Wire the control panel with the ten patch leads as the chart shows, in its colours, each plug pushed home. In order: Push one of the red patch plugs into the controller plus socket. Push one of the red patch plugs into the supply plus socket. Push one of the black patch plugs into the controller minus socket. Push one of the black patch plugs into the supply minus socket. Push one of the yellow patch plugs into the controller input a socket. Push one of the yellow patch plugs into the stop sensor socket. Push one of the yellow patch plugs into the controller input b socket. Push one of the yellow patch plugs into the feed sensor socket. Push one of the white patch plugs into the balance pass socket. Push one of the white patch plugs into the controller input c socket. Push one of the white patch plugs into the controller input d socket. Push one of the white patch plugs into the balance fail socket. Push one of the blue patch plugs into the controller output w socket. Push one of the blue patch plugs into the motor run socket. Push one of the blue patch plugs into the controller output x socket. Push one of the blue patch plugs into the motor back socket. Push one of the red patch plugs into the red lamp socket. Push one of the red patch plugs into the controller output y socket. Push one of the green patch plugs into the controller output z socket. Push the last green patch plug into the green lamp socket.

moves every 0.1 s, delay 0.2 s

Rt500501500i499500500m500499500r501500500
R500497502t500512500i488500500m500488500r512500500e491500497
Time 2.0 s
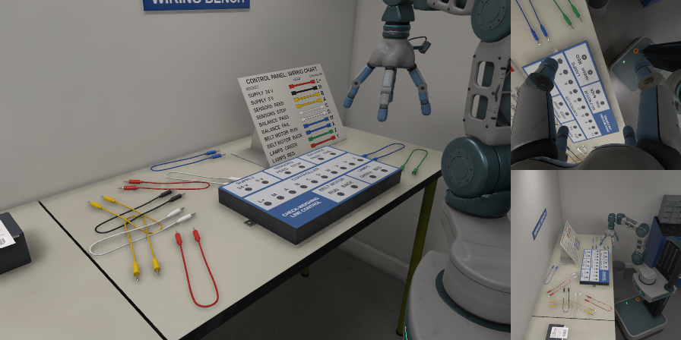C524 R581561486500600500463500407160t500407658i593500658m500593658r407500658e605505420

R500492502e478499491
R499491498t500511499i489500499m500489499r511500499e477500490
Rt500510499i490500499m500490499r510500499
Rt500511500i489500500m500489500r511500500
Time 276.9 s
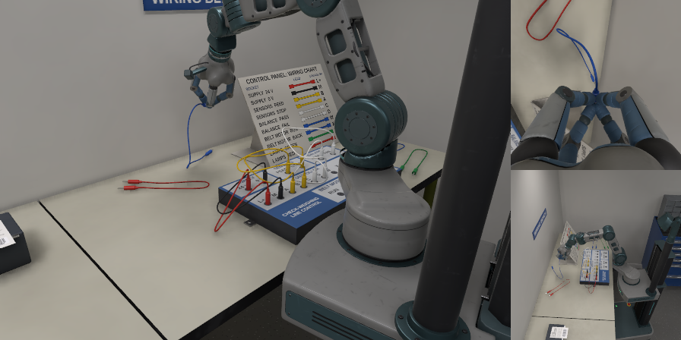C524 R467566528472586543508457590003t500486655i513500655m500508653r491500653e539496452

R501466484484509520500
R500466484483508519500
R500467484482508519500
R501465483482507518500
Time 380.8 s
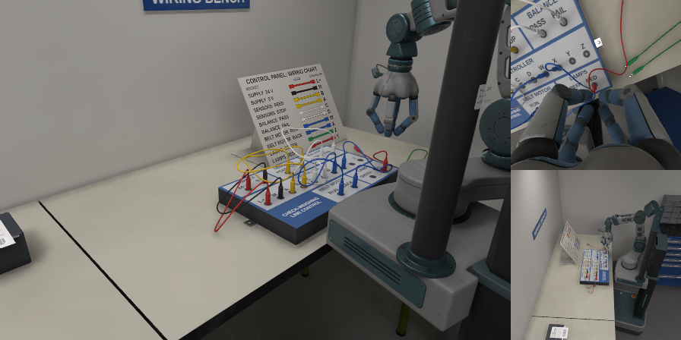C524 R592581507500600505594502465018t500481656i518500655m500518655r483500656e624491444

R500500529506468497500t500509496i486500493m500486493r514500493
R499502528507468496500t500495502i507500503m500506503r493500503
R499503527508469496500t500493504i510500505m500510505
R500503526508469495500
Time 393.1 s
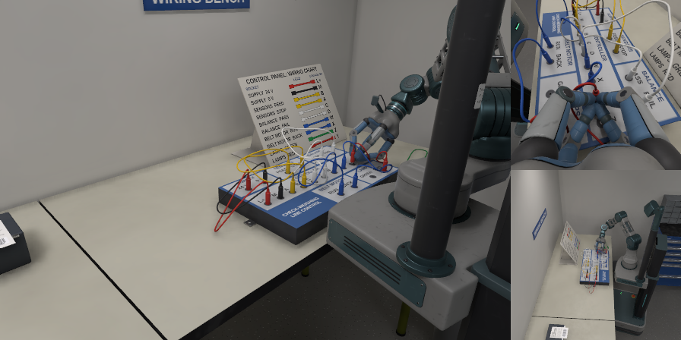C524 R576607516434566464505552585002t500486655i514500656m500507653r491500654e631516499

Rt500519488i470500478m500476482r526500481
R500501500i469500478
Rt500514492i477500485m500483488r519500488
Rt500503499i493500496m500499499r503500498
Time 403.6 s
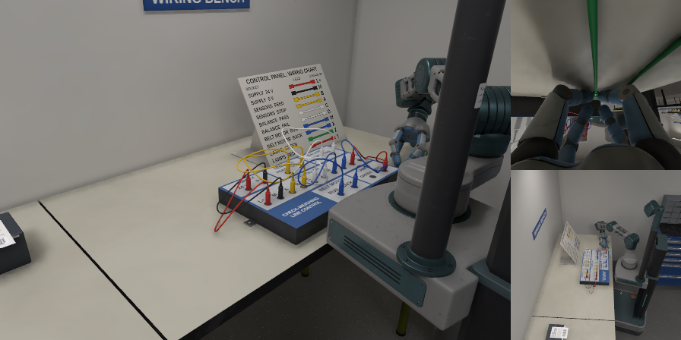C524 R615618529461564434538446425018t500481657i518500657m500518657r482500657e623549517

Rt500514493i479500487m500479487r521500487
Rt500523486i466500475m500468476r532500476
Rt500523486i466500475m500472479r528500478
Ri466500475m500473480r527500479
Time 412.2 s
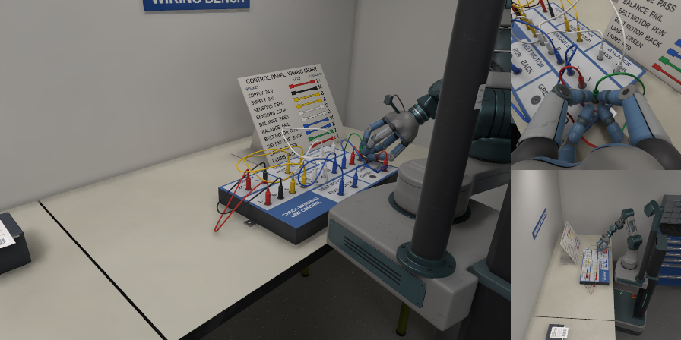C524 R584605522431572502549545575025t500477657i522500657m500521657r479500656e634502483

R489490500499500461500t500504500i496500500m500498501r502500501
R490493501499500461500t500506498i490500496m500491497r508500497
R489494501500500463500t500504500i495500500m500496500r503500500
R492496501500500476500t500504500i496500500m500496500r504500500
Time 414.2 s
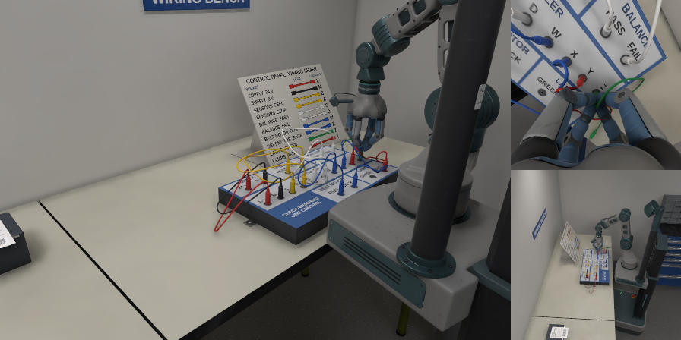C524 R580601522500600500567500574003t500488657i513500658m500510657r491500656e607492472

R500512500
R500511500
hold
hold
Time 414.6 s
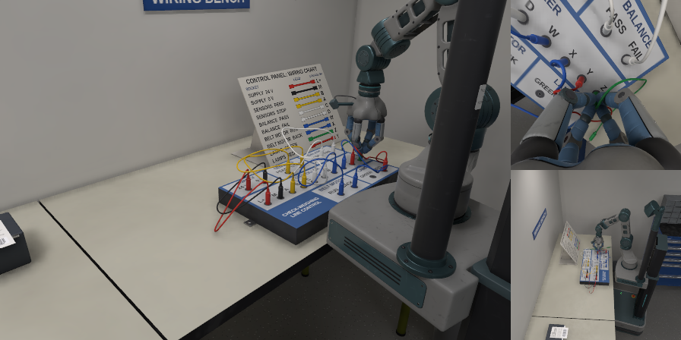C524 R580603522500600501567499574003t500488657i513500658m500510657r491500656e607492472

R499504499i492500497m500493497r504500498
R499501499t500499500i498500498m500499499r499500500
R499500499t500492501i506500500m500509500r490500501
Rt500490501i508500500m500511500r488500501
Ri509500500m500512500r489500501
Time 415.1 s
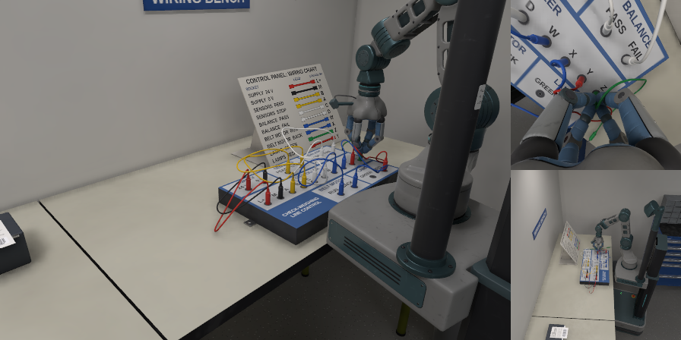C524 R580603522500600500567500574005t500487657i514500658m500511657r490500656e607492472

Ri508500500m500506500
R500500500t500498500r498500500
R500499500t500496500i506500500m500502500r498500500
R500496500m500501500
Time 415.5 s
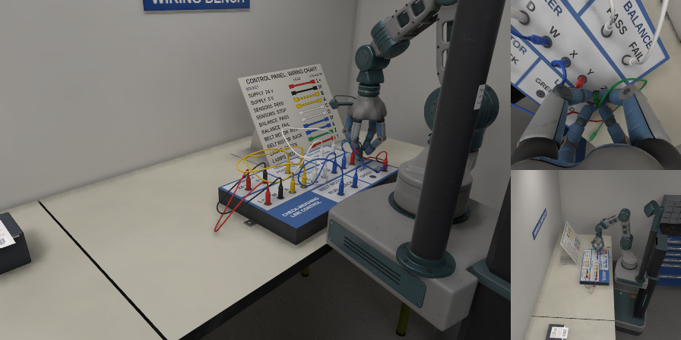C524 R580603522500600500567500574024t500479658i522500657m500522657r478500657e607492472

R500492500t500496500
R500486500i501500500
R500481500t500499500
R500474500t500502500i499500500
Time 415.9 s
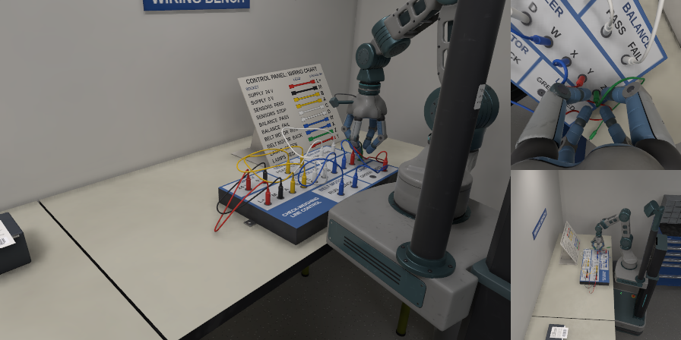C524 R580600522500600500567500574029t500475657i527500657m500523657r477500657e608491470

R501470500t500504500i496500500m500498500r502500500
R509472500499502498500t500504500
R519478500498504495500i496500500
R533489500496508490500t500502499i497500499m500496499r504500499
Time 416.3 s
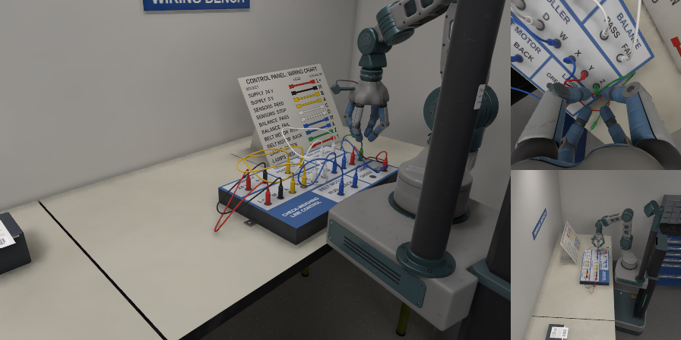C524 R581589522500600501567499574026t500477657i525500657m500522657r477500657e611491464

R544498500495511486500t500506497i491500496m500490496r510500496
R548504501495513483500t500500501i499500500m500500501r500500501e496502515
R548507500495514482500t500499501i500500501m500503501r498500501
R547509500496514481500r495500502
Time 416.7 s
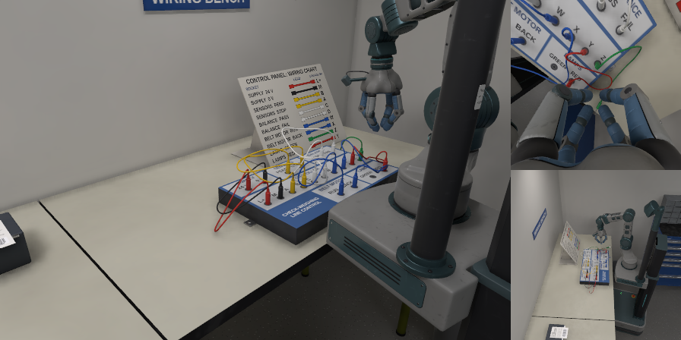C524 R596585522515599494576493565016t500482656i519500655m500516655r483500656e611491466

R545511501497513480500
R542518501498512480500
R537526500499511482500
R522531500500507486500
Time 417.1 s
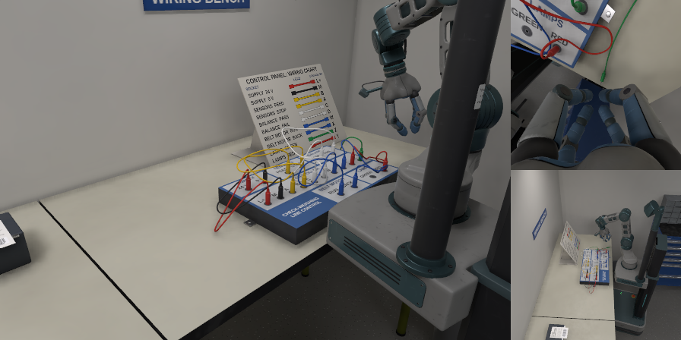C524 R616589521538591483583475550023t500479657i521500657m500521657r479500657e606493477

R507531500500504490500
R500520500
R500509500
R501502499501500500500
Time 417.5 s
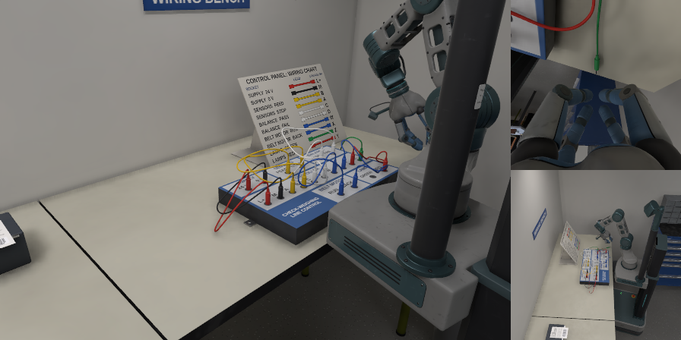C524 R624601521551583477582461542023t500479657i521500657m500521657r479500658e600498488

hold
hold
hold
R498514502500500499500
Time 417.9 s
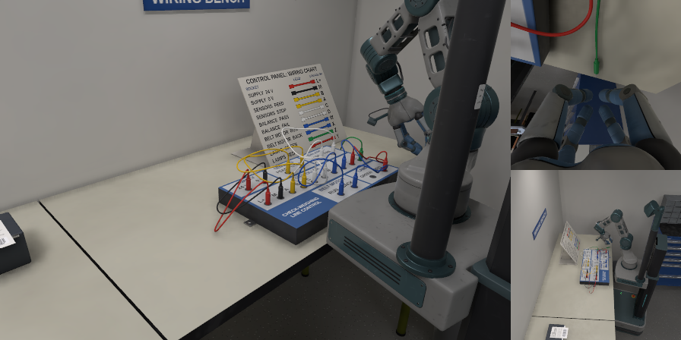C524 R625602521551583478582460541023t500479657i521500657m500521657r479500658e600498488

R496528503499500499500
R496534503499500499500
R498532501
R500524500
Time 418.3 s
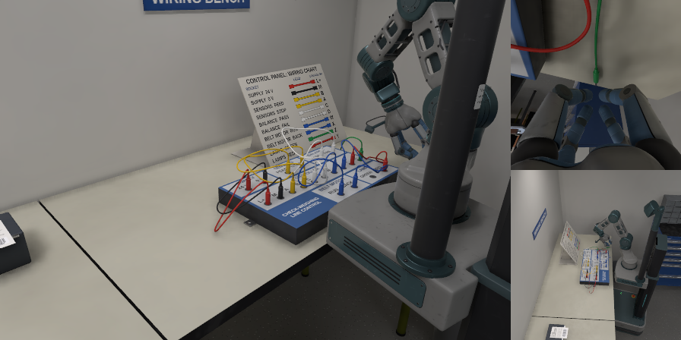C524 R623611522553582477581460542023t500479657i521500657m500521657r479500658e596503495

R500516500e500510507
R500508500
R501503500500500500500
R501502500t500497501i503500501
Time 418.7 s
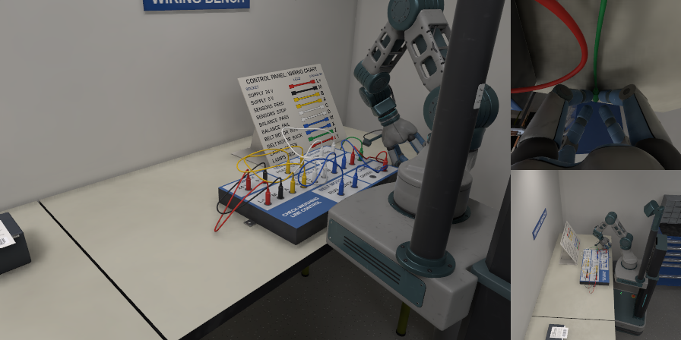C524 R623618522553582477581459542021t500481656i519500656m500521657r479500658e595507499

Ri503500502
Rt500502501i498500501m500495500r505500500
hold
Ri497500501r505500500
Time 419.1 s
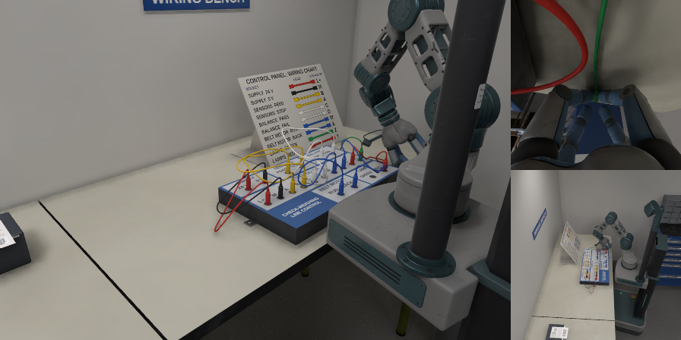C524 R623618522553582477581459541020t500481656i518500656m500521657r480500658e595507499

Rt500504498i493500497m500492496r508500496
Rt500514492i478500487m500478487r523500486
Rt500522487i467500478m500469479r531500478
Rt500519489i471500481m500477484r524500484
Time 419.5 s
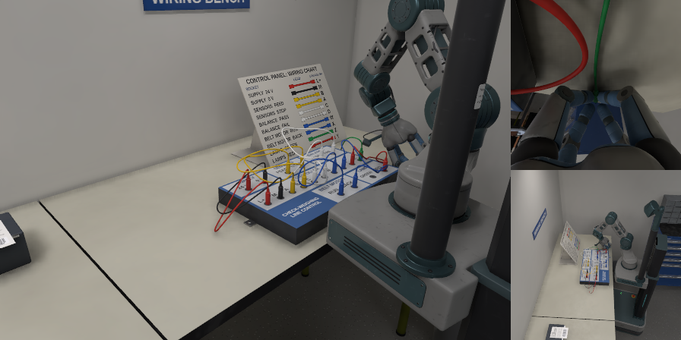C524 R623619522553582477581459542008t500484656i516500656m500511654r490500654e595507499

Rt500519488i470500479m500474481r526500481
Rt500523486i466500474m500470477r530500477
Rt500523485i465500473m500469475r531500475
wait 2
R501498500
R501494500
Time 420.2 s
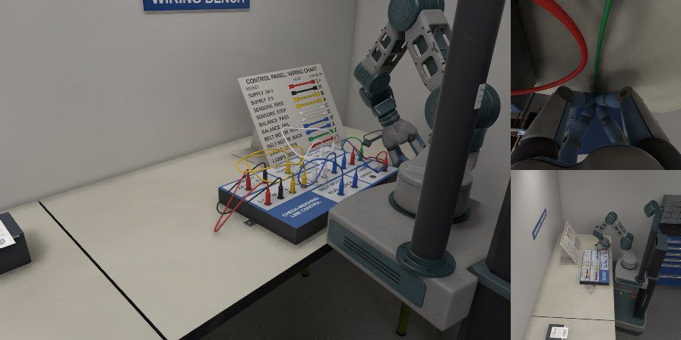C524 R623619522553582477581459541003t500487655i513500655m500509653r492500653e595507499

R500489500t500521486i467500475m500472478r528500478
R500485500t500516491i474500483m500478485r521500485
R500483500t500511494i482500489m500486491r514500491
R500484500t500509495i484500491m500489493r511500493
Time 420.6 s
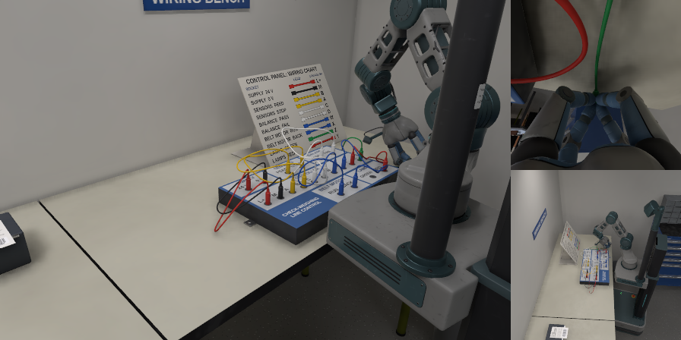C524 R623614522553582477581459542004t500487655i513500655m500509653r492500653e596505497

R500490500m500488493
Rt500509496r512500493
R500500500
hold
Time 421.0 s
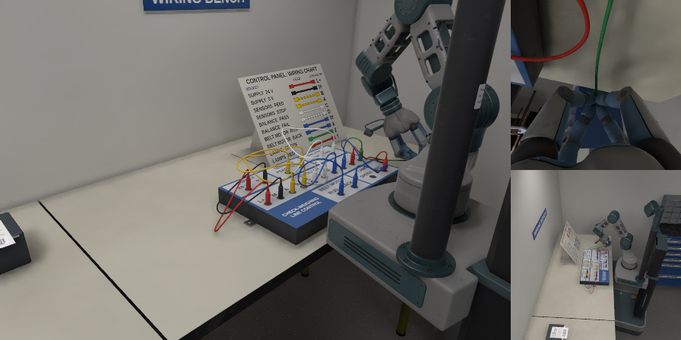C524 R624610522553582477581459542005t500486655i513500655m500510654r491500654e597503494

hold
hold
hold
hold
hold
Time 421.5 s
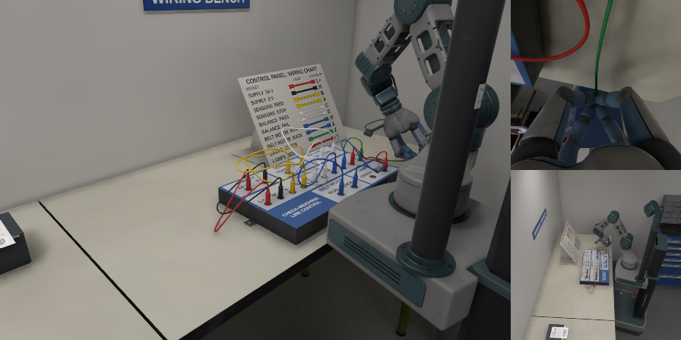C524 R624610522553582477581459542005t500486655i513500655m500510654r491500654e597503495

hold
hold
hold
hold
hold
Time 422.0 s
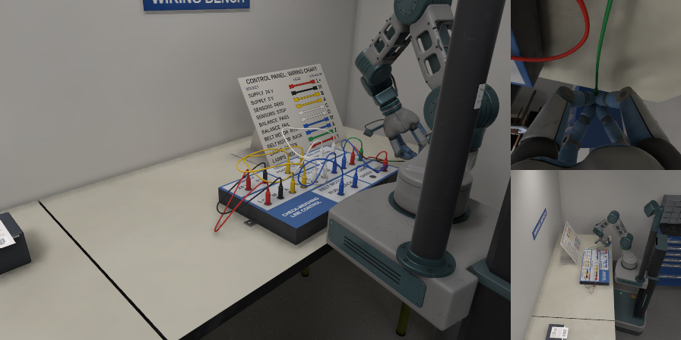C524 R624610522553582477581459542005t500486656i513500655m500510654r491500654e597503495

hold
hold
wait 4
R498489498501498503500
R495477496503494507500
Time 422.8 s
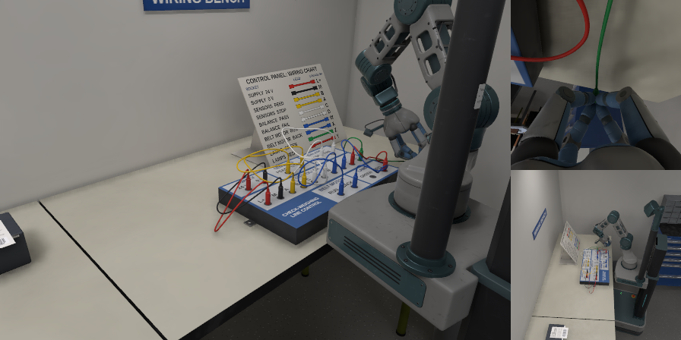C524 R624610522553582477581459542005t500486656i513500655m500510654r491500654e597503495

R494468493505489513500t500511494i482500489m500486491r514500491
R493465492506484518500t500514492i478500486m500482488r518500488
R492465491505481520500t500517490i474500483m500478485r522500485
R490468490503480521500t500519488i471500480m500475482r525500482
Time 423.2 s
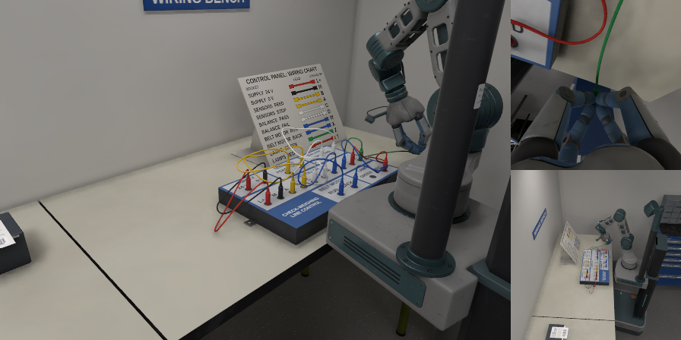C524 R620598520540591490580470552005t500486656i513500655m500510654r491500654e608493475

R486473488501479522500t500522485i468500475m500472478r528500478
R483479486499479522500t500524484i465500472m500469475r531500475
R480484484496479522500
R478489485494479523500
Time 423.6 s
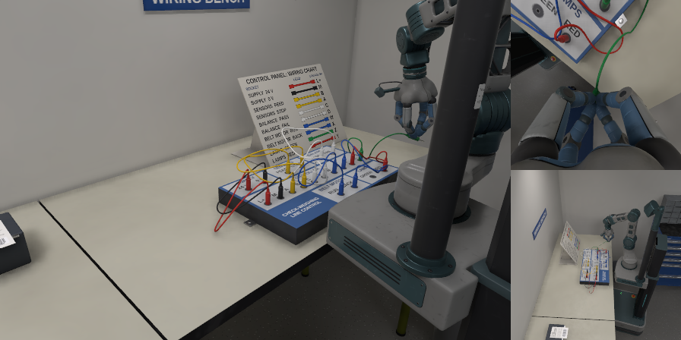C524 R614587515511599501567492574004t500486656i513500655m500509653r492500653e621490452

R478492485492479524500
R478493485491480524500
R478495485489481524500
R479497485488482525500
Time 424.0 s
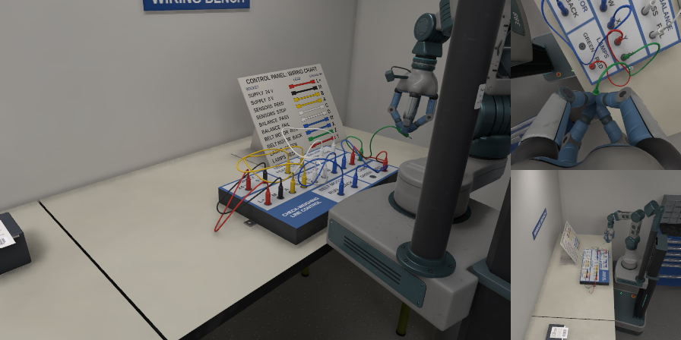C524 R603582508480597490539517590004t500486656i512500655m500509653r492500653e624490450

R479499485487483526500
R478501485486484526500e516516556
R477504485485485525500
R477508485485487524500
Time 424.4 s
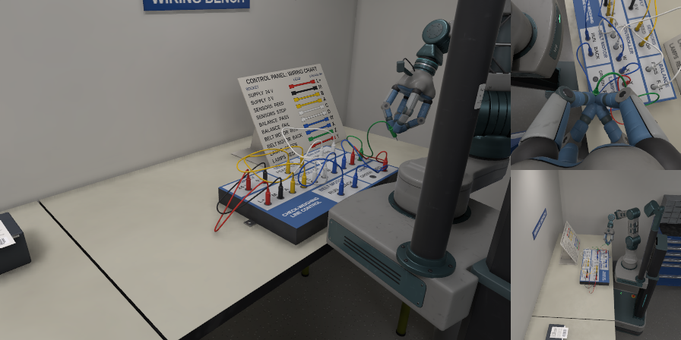C524 R593581501454582465505542591004t500486656i511500655m500509653r492500653e628494469

R479522487488491519500
R483536490491494513500
R491539494495497507500t500522486i469500476m500472479r527500479
R497535498t500524483i466500472m500469475r530500475
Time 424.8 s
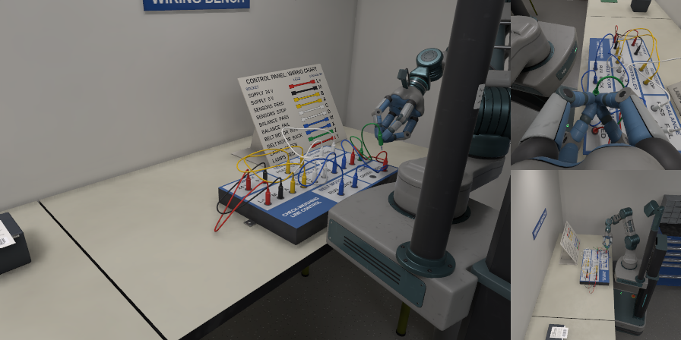C524 R584589495441559445479555581004t500486656i511500655m500509653r492500653e632504490

R500525499
R500515500
R500508501
Rt500520487i472500479m500475481r525500481
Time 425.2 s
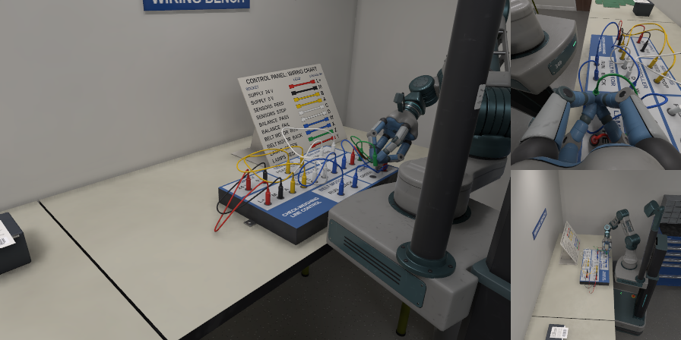C524 R583601494440556443477555580004t500486656i511500655m500509653r492500653e632511496

R500501500t500515492i479500486m500482488r518500488
Rt500510495i486500492m500488494r511500494
Rm500488493r511500493
hold
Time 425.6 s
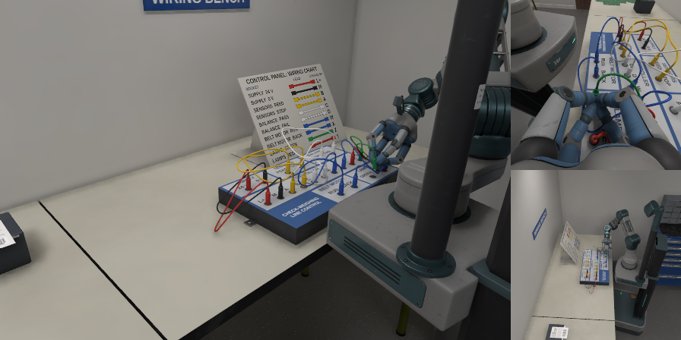C524 R583602494440557444477555580005t500485656i512500655m500510654r492500654e632511496

R500500500501500500500
R498503500503497502500
R497505500504495504500
R498507500503497503500
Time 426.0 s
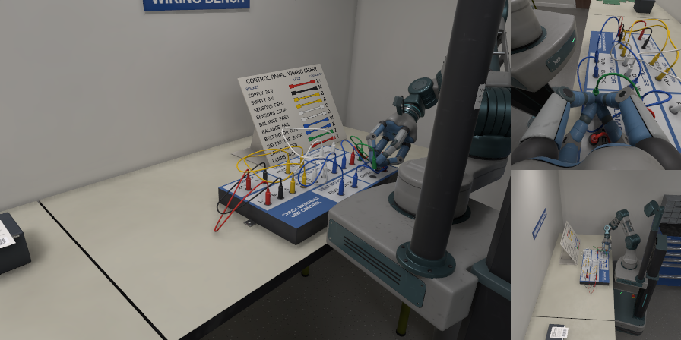C524 R583602494440558444475553581006t500485656i512500655m500510654r491500654e632511496

R500507500
hold
R500502500
hold
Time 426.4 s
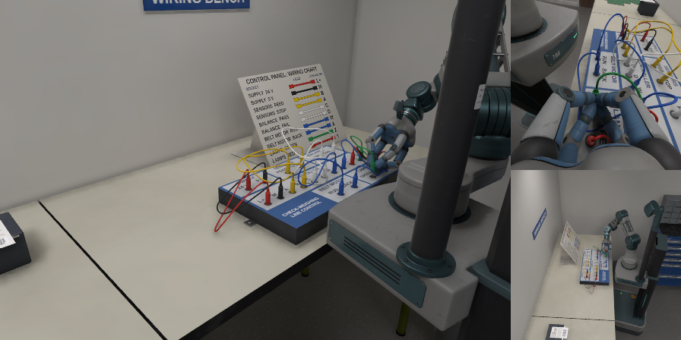C524 R583605494440557444472550582006t500485656i512500655m500510654r491500654e632512497

hold
R503501502501500498500
R506503505502501496500
R505505504502501495500t500512494i482500489m500485491r514500491
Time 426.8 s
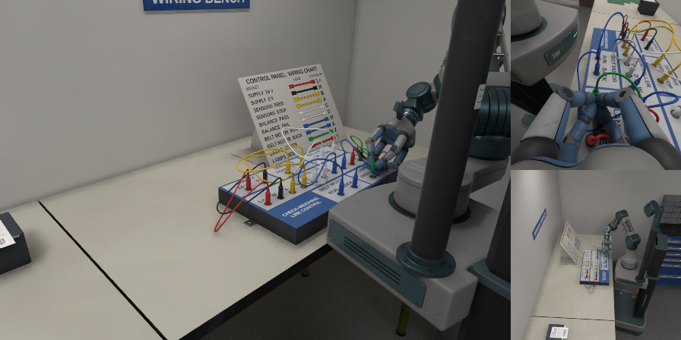C524 R583605495441558444472550582006t500485656i512500656m500510654r491500654e632512497

R502505502502501496500t500515492i478500486m500481488r518500488
R500505500503501496500t500518490i474500483m500477485r522500485
R500504500503501496500t500520488i471500479m500474481r525500481e498496490
R500503500502500497500t500518490i474500483m500478485r522500485
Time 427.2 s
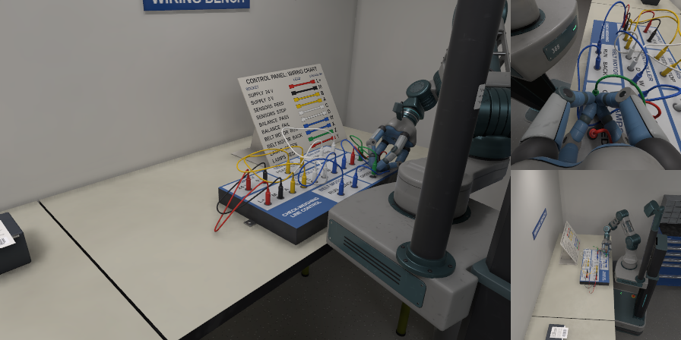C524 R584607496444563447476549584005t500485656i512500656m500510654r492500654e631510495

Rt500520488i471500479m500474482r525500482
Rt500523486i467500475m500471478r528500478
Rt500525483i464500471m500468474r531500474
hold
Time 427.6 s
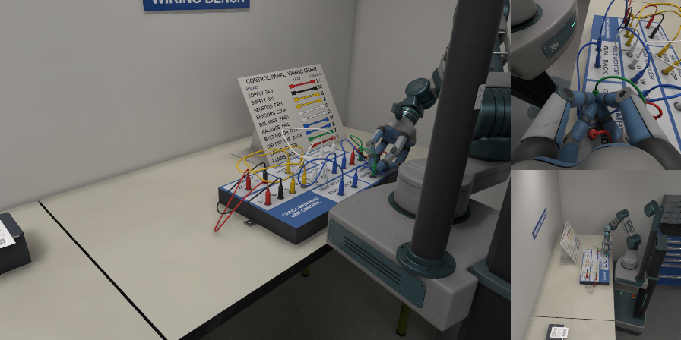C524 R584607496445565448477548584005t500486656i512500656m500509654r492500653e631510494

R500501500
R500499500
R500498500
R500497500t500523485i467500474m500471477r528500477
Rt500518489i474500481m500477484r521500484
Rt500513493i481500488m500485490r514500491
Rt500515492i478500486m500482488r517500489
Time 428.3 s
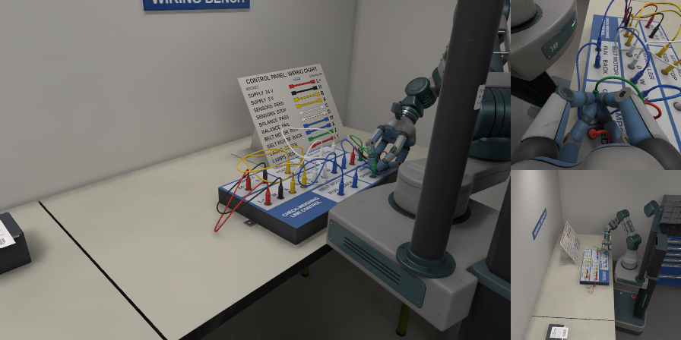C524 R584606496445566448477548585005t500485656i512500656m500509654r492500653e631509493

Rt500518490i474500483m500478485r521500485
Rt500522487i469500477m500472480r527500480
R501502500t500524484i466500473m500469476r530500476
R501504500t500525483i464500471m500468474r531500474
Rt500523485i467500475m500471478r528500478
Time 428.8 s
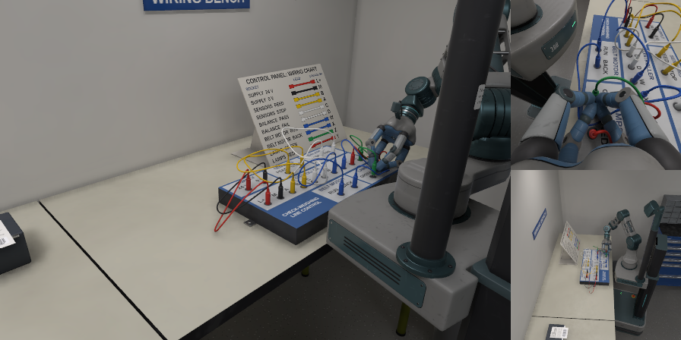C524 R584606496445566448477548585005t500486656i512500656m500509654r492500653e631509493

R500503500t500524485i466500474m500470477r529500477
R500502500t500521487i469500477m500473480r525500481
R500501500t500520488i471500479m500475482r524500482
Rt500514492i479500486m500482488r516500489
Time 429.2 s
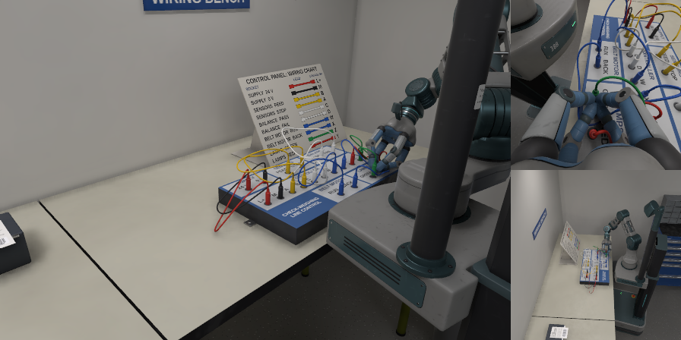C524 R584607496445565448477548584005t500486656i512500656m500509654r493500653e631510493

Rt500504498i494500496m500497498r501500499
Rt500496501i506500501m500509503r489500503
Rt500494502i508500502m500510503r489500504
Rt500494502i508500502
R499499499t500491502i511500502m500509502r490500502
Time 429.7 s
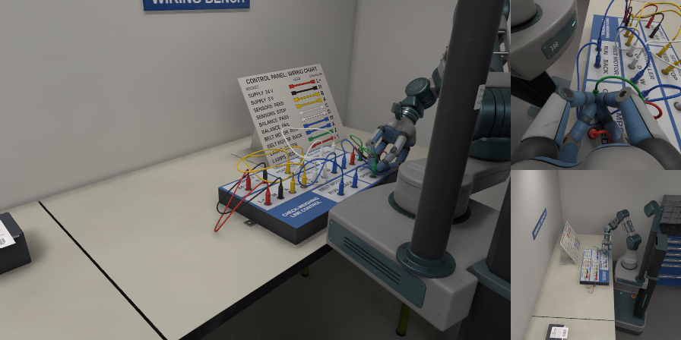C524 R585607496445565448477548585010t500484656i514500656m500514655r487500655e631510493

R500497500i510500501m500508501r490500501
R500494500502500498500t500497500i504500500m500507501r490500501
R497491497511500488500t500501499i499500500
R494488493521500478500
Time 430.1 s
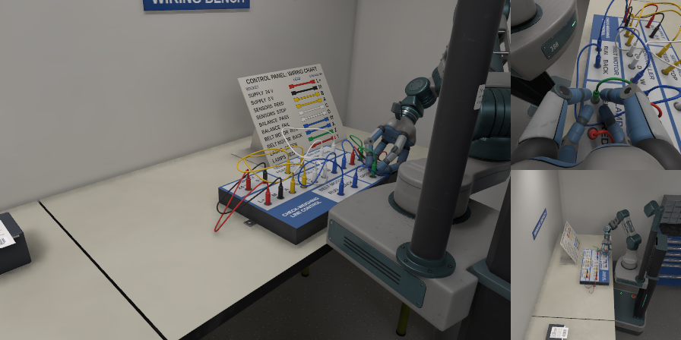C524 R584606496445566448478548585029t500475658i526500658m500523657r478500657e630508492

R492488491526500473500m500499500r501500500
R493490491526500472500t500503500i496500500m500495500r505500500
R493493492526500472500t500503500
R493495493525500474500t500505500i495500500m500494500r505500500
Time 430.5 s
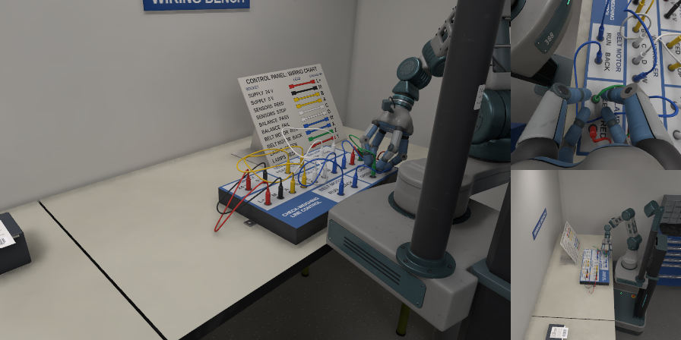C524 R583603494471592472490526596030t500477657i523500658m500526658r473500658e621492462

R495497496516500484500t500505500i495500500m500494500r506500500
R498499500506500494500t500505500i496500500m500494500r506500500
Rt500505500i496500501m500494500r506500500
R499500499t500505500i498500501m500494500r506500500
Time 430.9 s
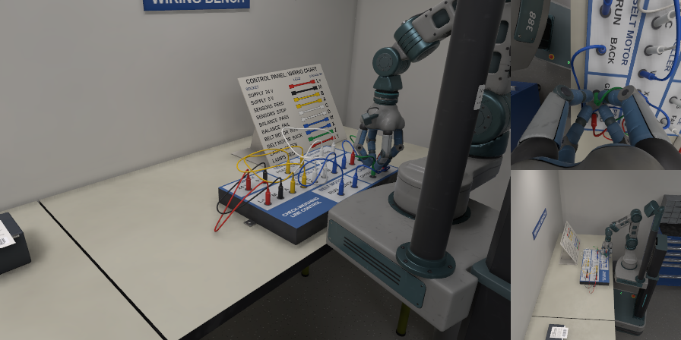C524 R581601492499600500494500600017t500482658i516500657m500519658r480500658e622490452

Rt500505500i501500500m500494500r506500500
Rt500505500m500494500r506500500
Rt500500499m500499500r506500500
Rt500500499m500499499r506500499
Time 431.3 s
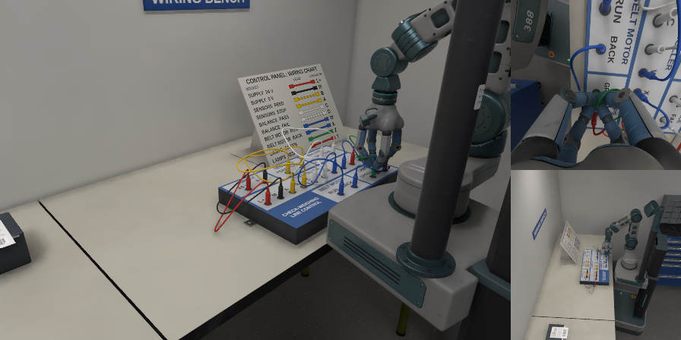C524 R581601492500600500494500600007t500487658i515500658m500513658r487500658e621490452

Rt500503499i499500500m500495498r503500499
Rt500508497i492500496m500488494r509500494
R500503500
R500505500i493500497
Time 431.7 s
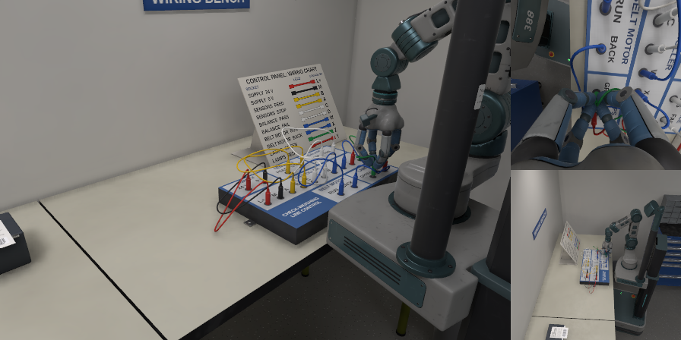C524 R581601492500600500494500600005t500488658i514500657m500512659r489500658e621490452

R500507500r507500496
R500509500
R500510500
R500511499e492502503
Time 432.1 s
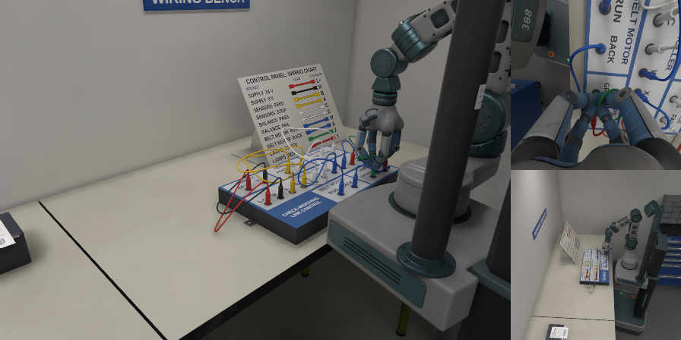C524 R581602492500600501494499600004t500489657i514500656m500512658r491500657e621490453

R500511499e493503503
hold
hold
hold
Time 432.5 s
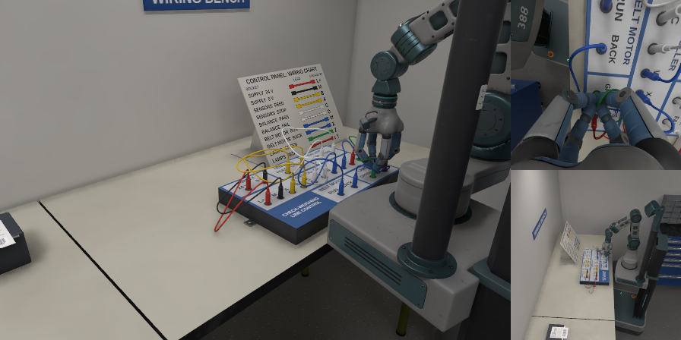C524 R581603492500600500494500600004t500489657i513500656m500512658r491500657e620491453

R500503500
R500501500t500503498i497500498m500493496r503500498
R500501500t500495500i504500500m500503499r494500500
Rt500490500i508500501m500509499r488500501
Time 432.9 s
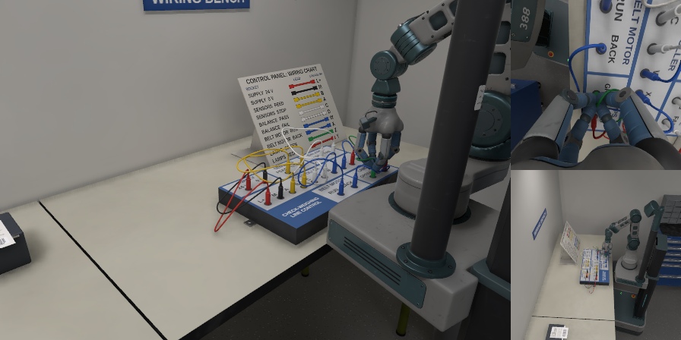C524 R581603492500600500493500600004t500489657i514500657m500512658r491500657e620491452

Rt500490500i508500501m500510499r488500501
Ri508500501
Ri506500501m500504500
R499499500t500498500i506500501m500503500r497500500
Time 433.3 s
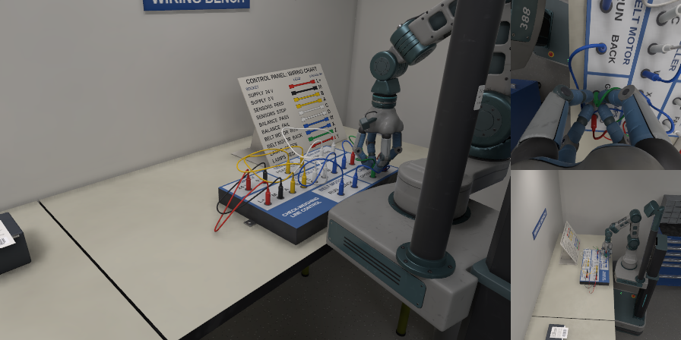C524 R581603492500600500494500600023t500479657i520500657m500521657r479500657e620491453

R499496500i506500501
R499491500
R500486500
R500481500
